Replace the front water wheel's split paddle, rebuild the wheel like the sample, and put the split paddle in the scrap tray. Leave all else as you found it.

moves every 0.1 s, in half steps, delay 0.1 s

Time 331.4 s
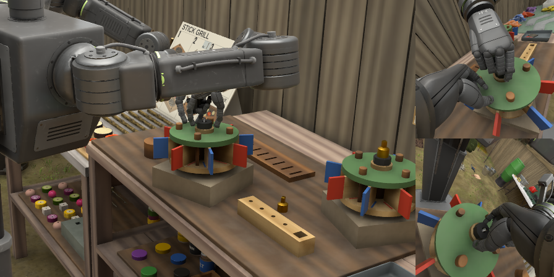C521 R505637629500600500400500510028t513512605i513567606m505537562r492534555l482532550e535582557 L497640642501591458400500498009t513475604i513446606m505463563r492466556l482467550e407573682

R500498500500492500500t500505500i500495500
R498496499500486500500
R498498499500486500500t500505500i500494500 Li500499500
Rt500504500i500494500
Rt500501500i500499500
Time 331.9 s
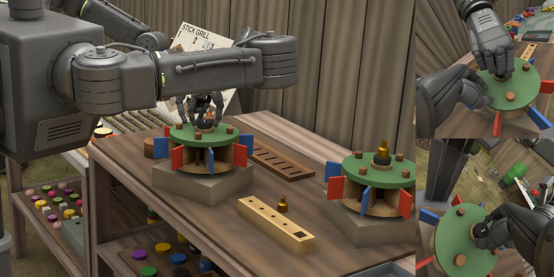C521 R505637629500600500400500503021t513516605i513563606m505537562r492534555l482532550e534582559 L497640642501591458400500498009t513475604i513445606m505463563r492466556l482467550e407573682

R499500497501508498500t500507499i501491498m500500499
R501502498501550498500t501515497i502484496m500500497r500500498l500500498e512488463
R501502498501596498500t502521494i503478493l501500498
R502500497500632500500m500500497r500500497e520456412 Lt500501500
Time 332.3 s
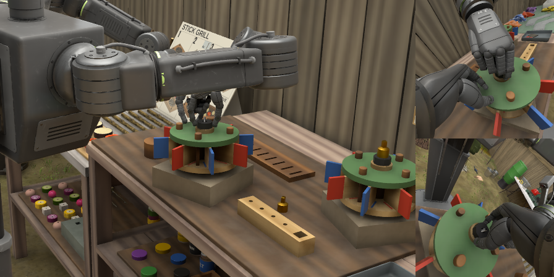C521 R505637629501600500401501511019t512517605i513560605m505537561r492534555l482532550e534581557 L497640642501591458400500498009t513475604i513445605m505463563r492466556l482467550e407573682

R500498496502640501500t503521494i502479494m500500497l501500498
R499498497502622504500r500500498e496418451
R497498498505598503500m500500497r500500498l500500498e479400484
R497498501503582502500r500500498l500500498
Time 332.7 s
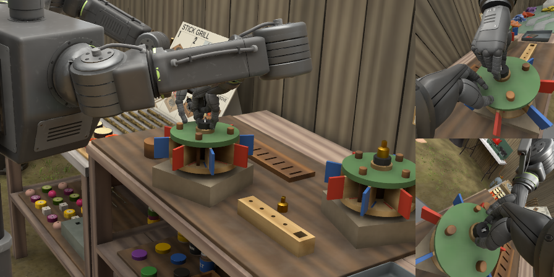C521 R505637629501600499436501577017t512518604i513560605m505537557r492534552l483533547e537571544 L497640642501591458400500498009t513476604i513445605m505463563r492466556l482467550e407573682

R498498499502574501500e450384531 Li499500500
R498500496499574502500m500500498r500500498l500501498e465430524
R498500496499574502500e498498503
R498500499502576501500
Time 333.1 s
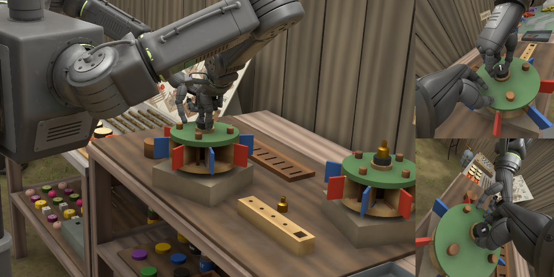C521 R505637629501600500478500597017t512519604i512560605m505537555r492533550l483533545e530553547 L497640642501591458400500498009t513476604i513445605m505463563r492466556l482467550e407573682

R503498499503582499500t504520495m500501498r499501499l500501499
R502498501503602499500
R500498500500624500500e489520567
R499498502503640499500e463494601
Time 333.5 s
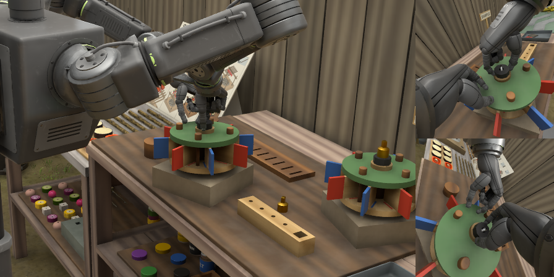C521 R505637629500600499526501597018t512518604i512560605m505538553r492534548l482534543e532559547 L497640642501591458400500498009t513476604i513446605m505463563r492466556l482467550e407573682

R497498501501640498500t504521494r500501499l500501499e432458618 Lt500499500
R498498499501600498500e435454592
R498498499499554497500
hold
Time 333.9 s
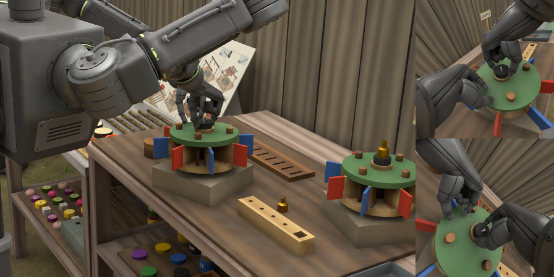C521 R505637629500600501588500548018t512518604i512559605m505538552r492535547l482535543e523553566 L497640642501591458400500498008t513475604i513446605m505463563r492466556l482467550e407573682

Li500499500
Lt500501500
Rt503516496i502485496r500501500
R499498497t501506499i501495499e497494501
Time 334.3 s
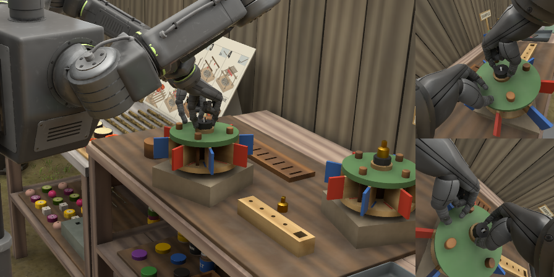C521 R505637629500600500590500544018t512518604i512559605m505538552r492535547l482535542e522553567 L497640642501591458400500498008t513475604i513446605m505463563r492466556l482467550e407573682

R499496497t500499500i500501500r500499500e493488500
Rt500499500i500501500r500499500e492488502 Lt499500500
R499496497500492500500t500498500i500502500
R501498498500452500500t500498500i500502500
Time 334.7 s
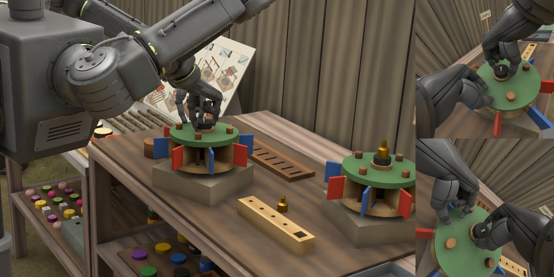C521 R505637629500600500590500544021t511516604i512561605m505538552r492535547l482535542e521552567 L497640642501591458400500498009t513476604i513446605m505463563r492466556l482467550e407573682

R501500498500406500500t500495500i500506500m500500502r500500501l500499501e538504430 Li499499500
R499500497500372500500i500505500m500499505r500499503l500499503e557524401
R499500495500362500500t501498500l501498504e565550392
R500500496502372501500m500500505r500499506l501499504e551548407
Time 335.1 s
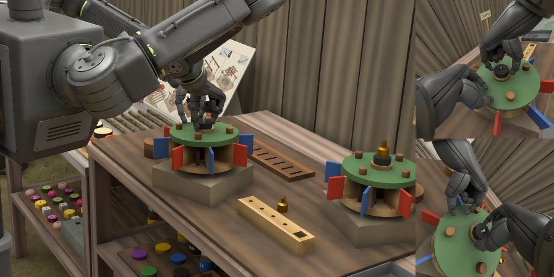C521 R505637629500600499563500578027t511512604i512566605m505537554r492535548l482534544e526552558 L497640642501591458400500498009t512476604i513445605m505463563r492466556l482467550e407573682

R500500496502386501500m500500505l500499502 Lt500501501
R501500498502398501500l500500501e501488475 Li499499501
R500496500502408501500m500500503r500500502l500500501e505506487
R501496503503414502500
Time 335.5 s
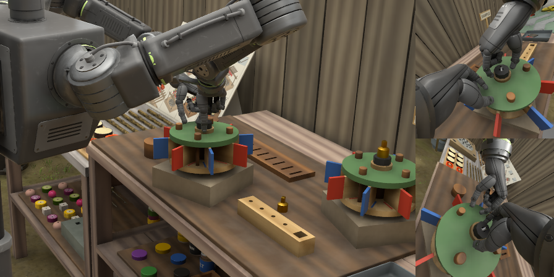C521 R505637628501600498496502600028t512512604i512567605m505537561r492533554l482533547e531556546 L497640642501591458400500498009t512476605i513445605m505463563r492466556l482467550e407574682

R499498502503416502500m500500501l500500501
R501500498502406501500l500500501
R499500497500386500500l500500501e520606521 Lt500500499
R499500497500368500500l500500501
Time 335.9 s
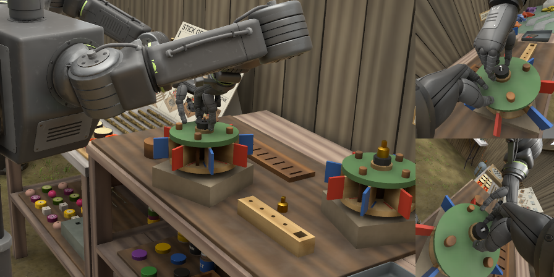C521 R505637629501600499447501585028t512512604i512567605m505537562r492533555l482533548e536568543 L497640642501591458400500498010t512477605i512446606m505463563r492466556l482467550e407573682

R496500500501358503500l500500501e487566587 Li500499499
R496498500502380504500
R496498500501426503500
R497498498500468500500
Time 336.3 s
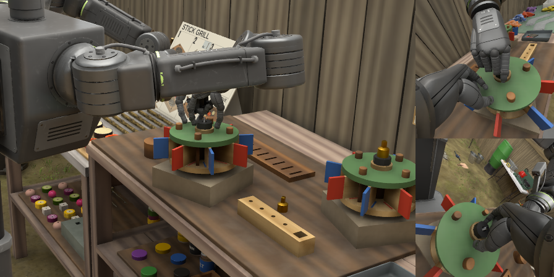C521 R505637629500600500403500524028t512512604i512567605m505537562r492533555l482533549e535581554 L497640642501591458400500498009t512476604i513446605m505463563r492466556l482467550e407573682

hold
hold
hold
Lt500500501
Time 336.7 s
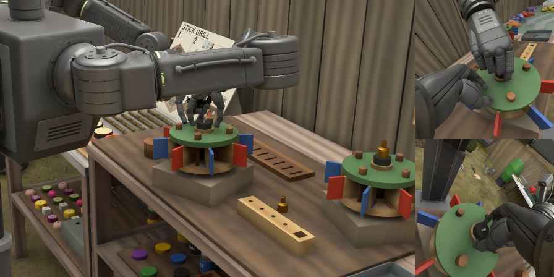C521 R505637629500600500400500510028t512512604i512567605m505537562r492533555l482533550e534581557 L497640642501591458400500498009t513476604i513445605m505463563r492466556l482467550e407573682

R498498499500496500500t500505500i500495500 Li499500501
R499498497500488500500
R499498497500486500500t500505500i500495500
R499500497t500504500i500494500
Rt500504500i500499500
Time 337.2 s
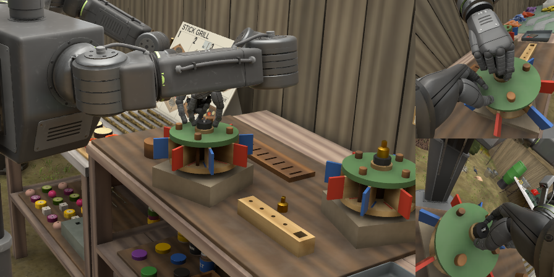C521 R505637629500600500400500505022t512516604i512564605m505537562r492533555l482533550e534582558 L497640642501591458400500498008t513475605i513446606m505463563r492466556l482467550e407573682

Rt500504500i501500500
R499500497501518498500t501510498i502487497m500500499
R498500499501548498500t502521493i504474492m500500497r500500498l501500498e512490463
R499500497500578500500t502523493i503474492 Lt500500499
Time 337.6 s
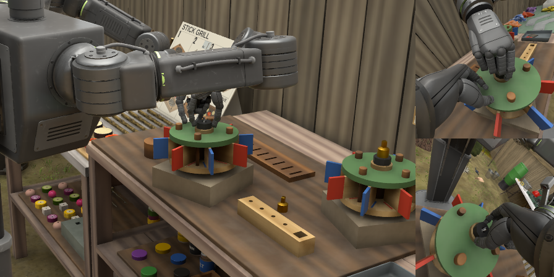C521 R505637629500600500400500508018t512519604i513561605m505537562r492533555l482533550e535581556 L497640642501591458400500498008t513476605i513446606m505463563r492466556l482467550e407573682

R499500497502592501500t502518495i502480494m500500497r500500497e516472436
R499500497502598501500t503521494i503478493m500500497l500500498 Li500499500
R499498497502600501500t503525492i504475491r500500498
R498498499502600501500t504528490i504472489m500500497r500500498l500500498e495432465
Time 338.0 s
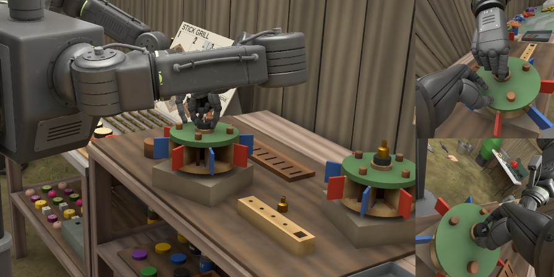C521 R505637629501600500414501552017t512519604i513560605m505537558r492533552l482533547e537577548 L497640642501591458400500498009t513475604i512445606m505463563r492466556l482467550e407573682

R498500499502598501500t505530488i505469487r500500498l501501498
R499500497502596501500m500500498r500500498e475408499
R498500496501590503500i501469487m500500498r500500498l500501498e483446502
R497500498501588503500m500500498r500501498e500500500
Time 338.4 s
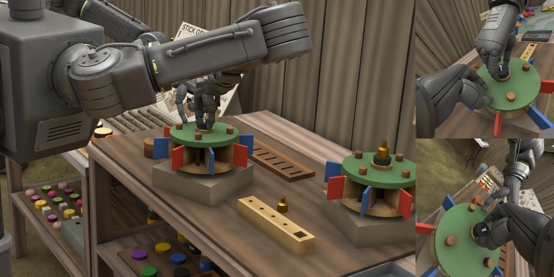C521 R505637629501600500458501591017t512520604i513560605m505537555r492533550l483534545e535564543 L497640642501591458400500498009t513476604i513445606m505463563r492466556l482467550e407573682

R498500499502592501500
R502498501503598499500 Li499500500
R502498501503600499500
R499498502502600501500m500501499r499501499l500501499e489510556 Li499499500
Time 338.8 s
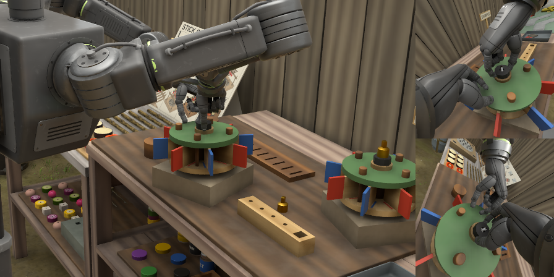C521 R505637629500600500510500599016t513520604i514560605m505537553r492534548l482534544e535564544 L497640642501591458400500498008t513476604i513446605m505463563r492466556l482467550e407573682

R499498502500600500500e480494571
R497498501500600500500e462464586
R498498499500600500500e440436597
R498498499501590498500e427424592
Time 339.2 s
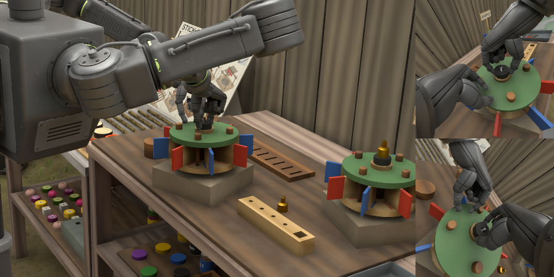C521 R505637629499600500564500577017t512519604i514560605m505538553r491535547l482535543e532564554 L497640642501591458400500498009t513476604i513446605m505463563r492466556l482467550e407573682

R501498498499562497500t506530489r500501499
hold
R501498498
hold
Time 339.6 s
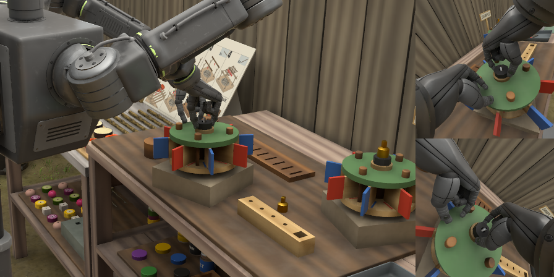C521 R505637629500600500589499545017t512519604i515560605m505538553r491536547l482535543e523554566 L497640642501591458400500498009t513476604i512445605m505463563r492466556l482467550e407573682

hold
Rt504521494i501480494e494490503
R498496499t501505499i500495499
Rt500499500i500501500e491486504
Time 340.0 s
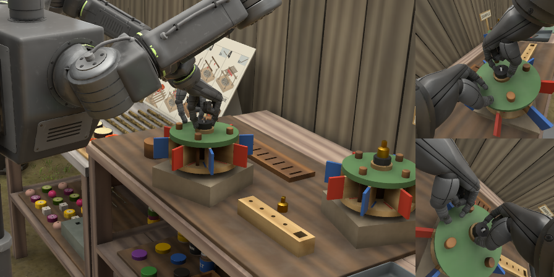C521 R505637629500600500590500544018t513519604i514559605m505538553r491536547l482535543e522554566 L497640642501591458400500498009t513476604i513445605m505463563r492466556l482467550e407573682

R499496497500492500500t500499500i501501500
R499498497500452500500t500499500i501501500
R499498497500406500500t500498500i500502500e536500429
R499500497499372502500t500492499i500506500m500499502r500500501l500500501e555524400
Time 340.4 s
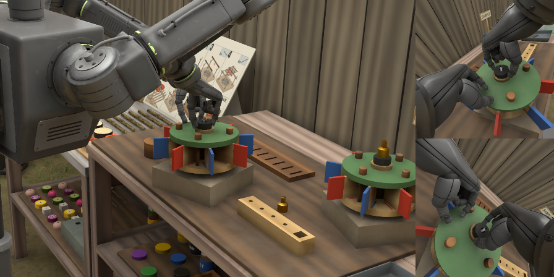C521 R505637629500600500582500557021t513516604i515562605m505538553r491536547l482535543e524552562 L497640642501591458400500498009t513476604i513445605m505463563r492466556l482467550e407573682

R500500496500362500500t500494500i499506500m500500505r500499503l501497503e559538393 Li500501500
R500500496502372501500t500497500i499503500m500500506r500498506l500499503e550546409
R499500497502386501500m500500505l500498505
R499500497502398501500i499499500m500500504r500500502e503494474
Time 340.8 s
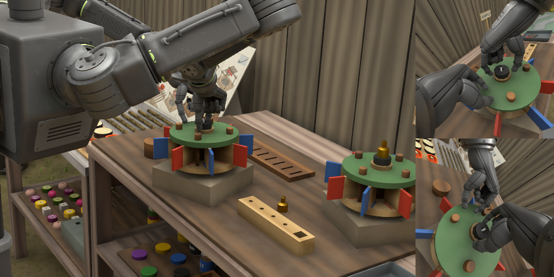C521 R505637629501600499527501596030t513510604i514567605m505537557r492534550l482533545e531556549 L497640642501591458400500498008t513476604i513446605m505463563r492466556l482467550e407573682

R499498502502408501500m500499504r500500502l501499503e505508487
R501496503503414502500i499500500
R499498502503418502500r500500502l501500502
R501500498502406501500r500500502l500500501
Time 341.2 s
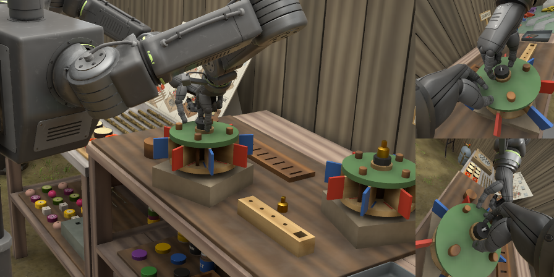C521 R505637629501600499471501596028t513511604i513567605m505537562r492534553l482533549e533558544 L497640642501591458400500498009t513476604i513446605m505463563r492466556l482467550e407573682

R499500497500386500500e519604523
R498500499500368500500
R496498500501358503500e487564587 Li500499500
R494498499501380503500
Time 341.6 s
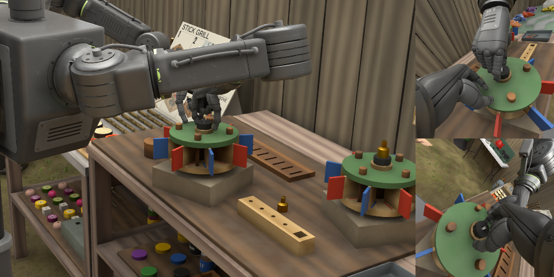C521 R506637629501600499414502551028t513511604i512567605m505536562r492534555l482532550e536579550 L497640642501591458400500498008t513476604i513446605m505463563r492466556l482467550e407573682

R494498499501426503500 Li499499500
R497498498500468500500 Li499499501
R499500497
hold
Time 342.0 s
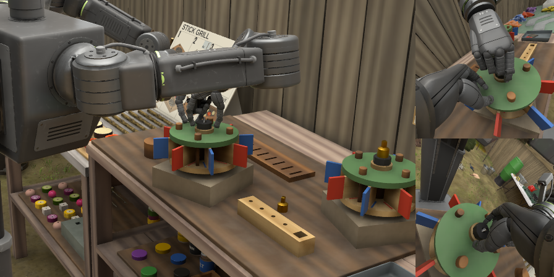C521 R505637629500600500401500511028t513511604i512567605m505536562r492534555l482532550e535581557 L497640642501591458400500498008t513475604i513446605m505463563r492466556l482467550e407573682

hold
R500498500500492500500t500505500i500495500
R498498499500486500500 Li500498500
Rt500505500i500495500
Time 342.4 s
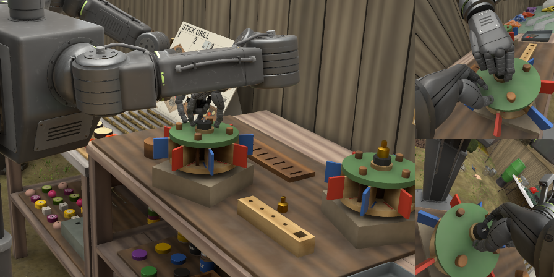C521 R505637629500600500400500508025t513513604i512564605m505536562r492534555l482532550e534581557 L497640642501591458400500498008t513475604i513446606m505463563r492466556l482467550e407573682

R498500499501494498500t500504500i500494500
Rt500504500 Li499498500
R499500497500504500500i500499500
R501500498500532500500t500505499i501493498
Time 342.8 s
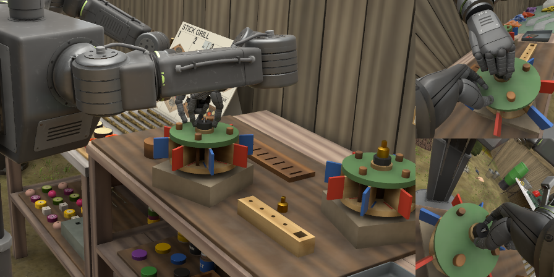C521 R505637629500600500400500503019t513517604i512560606m505536562r492534555l482532550e534582558 L497640642501591458400500498009t513475604i513445605m505463563r492466556l482467550e407573682

R501500498500564500500t501517496i503481494m500500498r500500498l500501498e515490453
R501500498500588500500t503528491i505470489m500500497l501500498
R499498497502596501500t505531489i505469487r500500497l501500498e515466435
R499498497502598501500t505531488i505469487m500500497l501501498
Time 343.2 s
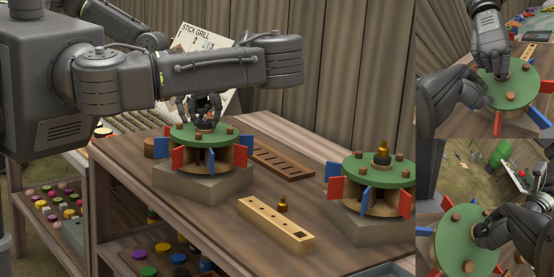C521 R505637629501600500408501539017t511518604i512558605m506536560r492534553l482533548e536580552 L497640642501591458400500498009t513475604i512444605m505463563r492466556l482467550e407573682

R501498498502600501500t506532488m500500497r500500498l501500498 Li500501500
R499498497502600501500r500500498l500500498e489420471
R499498497502600501500t507531488m500500497r500500498l500500498e478404490
R498500496502594501500e477422503
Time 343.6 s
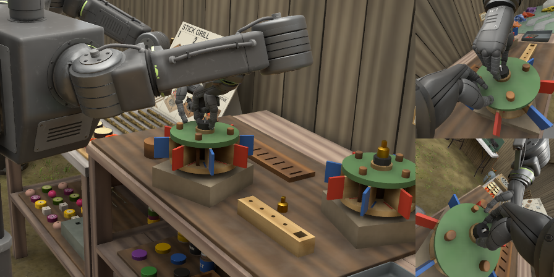C521 R505637629501600500445501584016t509519604i515558605m506537557r492534551l482533546e537571543 L497640642501591458400500498009t513475604i512444605m505463563r492466556l482467550e407573682

R498500496502590501500t509531488m500500498r500500498l500500498e492470498 Lt500501501
R499500497500590500500t511530488m500500498l500501498e504512500 Li500502500
R503498499502594501500 Li500502499
R502498501502600501500t513530488m500501498r500501499
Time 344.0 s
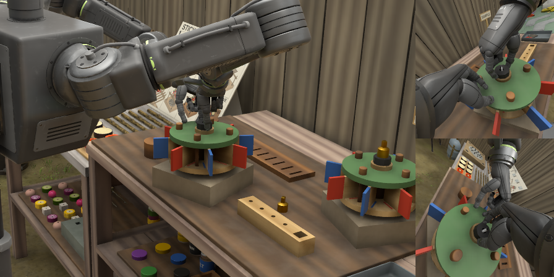C521 R505637629500600499496501600015t507520604i515558605m506537554r492534549l482534544e534562543 L497640642501591458400500498009t513476605i513445606m505463563r492466556l482467550e407573682

R502498501503602499500 Lt499500500
R500498500501602498500t515531488l500501499e485502565
R500498500501602498500e470478580 Lt499502500i500499501
R498498499500600500500t519532487i502471487r500501499e449446593
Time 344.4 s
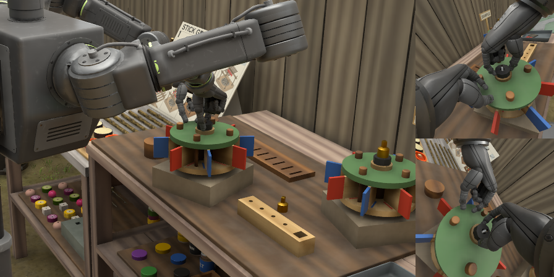C521 R505637629500600500552500586016t504519603i516557605m506538553r492534548l482535543e534566549 L497640642501591458400500498006t513474604i513446605m505463563r492466556l482467550e407573682

R498498499500600500500e429424600 Lt499503500
R499498497500578500500t523533487e434432579 Lt498504500
R500498496498548499500 Lt498504501
Li499499500
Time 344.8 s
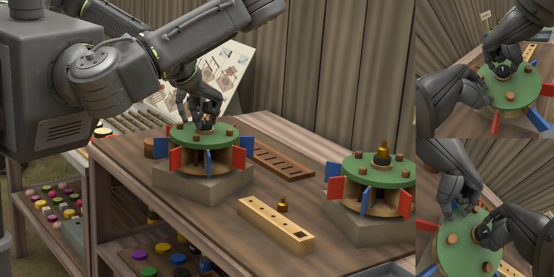C521 R505637629500600501587499549015t501520603i515556605m506538553r492535547l482535542e525556564 L497640642501591458400500498008t513475604i513446605m505463563r492466556l482467550e407573682

Li499499500
R500498496500504500500
Li499499500
Lt498504501
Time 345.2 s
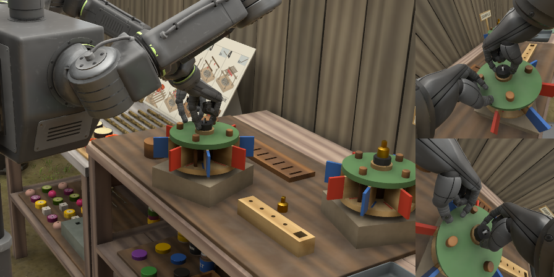C521 R505637629501600501589499546015t501519603i515556605m506538553r492535547l482535542e522554566 L497640642501591458400500498008t513475604i513446605m505463563r492466556l482467550e407573682

Rt520531489i502473488r499501500 Lt498505501i499498500
R499496497t512514498i500488496r500501500e496494502 Lt498507501i499497500
Rt500499500i500501500r500499500e491488504 L499502495
Rr500499500e487484506 L499500495t498507501i499497500
Rt501498500i499502500e484482507 L498498496t498507500
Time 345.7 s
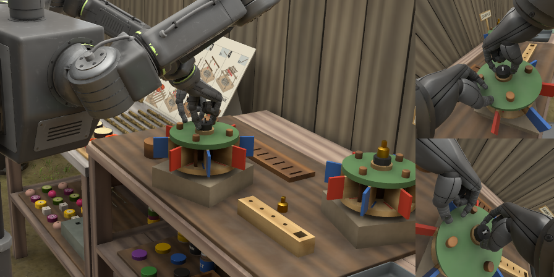C521 R505637629501600501589499545017t499518603i516558605m506538553r492535547l482535542e522553566 L497640642501591458400500498010t513476604i512444605m505463563r492466556l482467550e407573682

R499488497t501498500i499502500 Lt498506500
R499476497t501497500i500503500 L499496497t499504500i500501500
R511460488499492502500t507490501i499510500m500499504r500500503l500499503 L499494497t500499500
R530446476500478500500t509490501i498513500m500500505r500499503 Lt501496500
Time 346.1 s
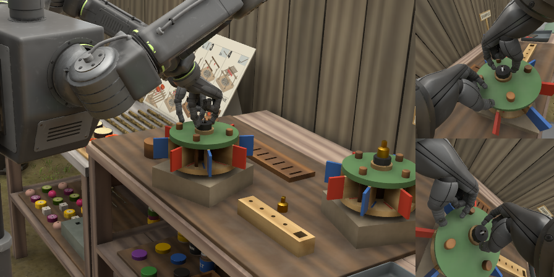C521 R505634629500600500589499545024t502513603i515563605m506537553r492535548l482535543e520549565 L497639642501591458400500498017t511482605i512443605m505463563r492466556l482467550e407573682

R556456458500458500500t509493501i498509500m500500505r500499506l500498505
R580478442500442500500t506498501i498503500m500500505l500499502e569532353 Lt501497500
R594498432500432500500m500500504l501498503e579578326
R601510429500428500500t502501500m500500504r500500502l501499502e570604314
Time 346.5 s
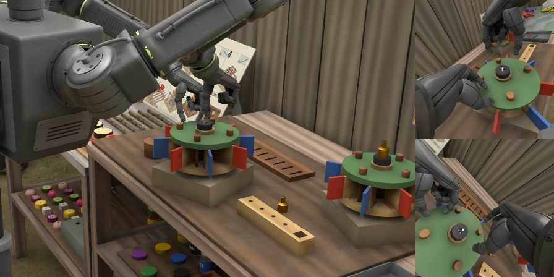C521 R517629621500600500572500570035t511507604i513571606m506537560r492534553l482533547e530552542 L497639642501591458400500498012t512478605i512444605m505463563r492466556l482467550e407573682

R602510427500428500500r500500502e542606326 L499500497
R601510429500426500500t501501500l500500501e518596344
R598510430501426498500t501500500e499576373
R597514431501426498500l500501501
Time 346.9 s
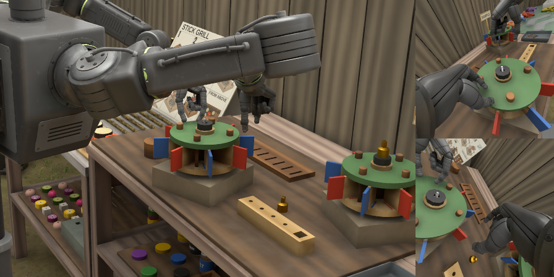C521 R535631608499600500535501594034t512508604i513571606m506537562r492534555l482532549e535569514 L497639642501591458400500498012t512478605i512444605m505463563r492466556l482467550e407573682

R589530438502434497500
R576552449501444498500
R550586464501462498500
R527614481501478498500
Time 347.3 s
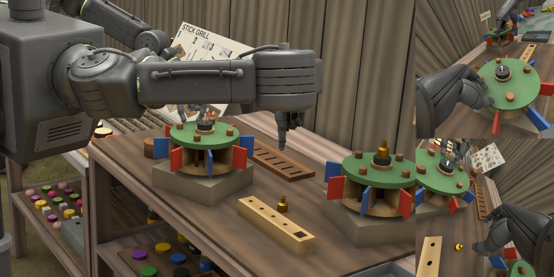C521 R549639599499600500502500600034t512507604i513571606m506537562r492534555l482533550e534577505 L497639642501591458400500498012t512478605i512444605m505463563r492466556l482467550e407573682

R509634492e514544531
R499640497
R497610498
R494562499
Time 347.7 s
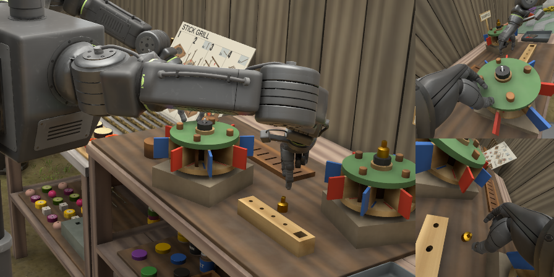C521 R551659598500600501498499600034t512507604i513571606m506537562r492534555l482533550e536583509 L497639642501591458400500498012t512478605i512444605m505463563r492466556l482467550e407572682

R496520500
hold
hold
hold
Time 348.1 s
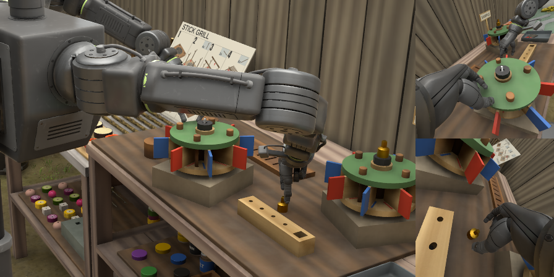C521 R550665598500600501498499600034t512507604i513571606m506537562r492534555l482533550e537586511 L497639642501591458400500498012t512478605i512444605m505463563r492466556l482467550e407572682

hold
R497498501
hold
R495496501
hold
R497498501
hold
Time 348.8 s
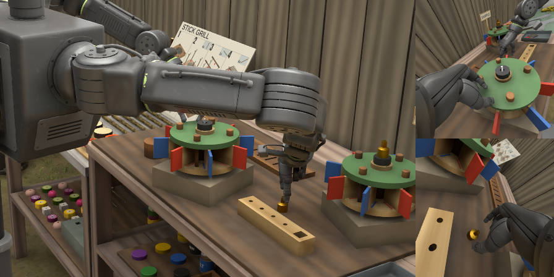C521 R550664598500600501498499600034t512507604i513571606m506537562r492534555l482533550e537585511 L497639642501591458400500498012t512478605i512444605m505463563r492466556l482467550e407572682

hold
R497508498500510500500t500504500i500497500e499506502
R495520497498520499500t500505500i500496500e500514500 Le500506500
R495528497498524499500t500505500i500496500e501516503
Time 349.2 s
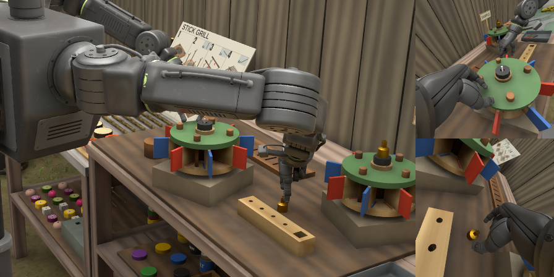C521 R550665598500600501499499600034t513508604i513571606m506537562r492534555l482533550e537586511 L497639642501591458400500498012t512478605i512444605m505463563r492466556l482467550e407573682

R497530498498520499500t500504500i500495500e500520504
R497530498500512500500t500504500i500495500e501518505
R497530498t500504500i500495500e500522507
R497522498t500504500i500494500
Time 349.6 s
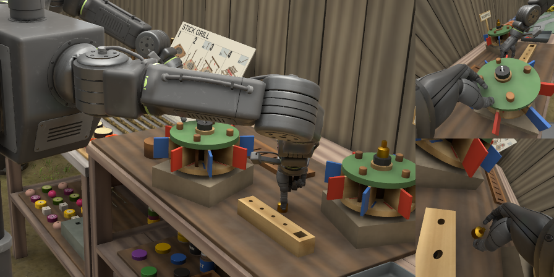C521 R550670598500600500511500599025t513514604i513565606m506537562r492534555l482533550e537589511 L497639642501591458400500498012t512478605i512444605m505463563r492466556l482467550e407573682

Rt500504500i500494500
Rt500504500i500494500
Rt500504500i500494500
Rt500504500i500494500
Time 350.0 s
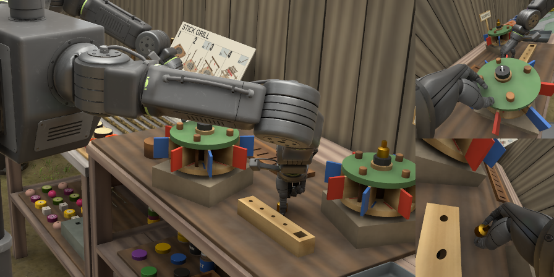C521 R550673598500600500512500599017t513518604i513558606m506537562r492534555l482533550e537591512 L497639642501591458400500498012t512478605i512444605m505463563r492466556l482467550e407573682

Rt500504500i501494500
Rt500504500i501493500
Rt500504499i501495498
Rt500509497i501490496m500500498r500500498l500500499
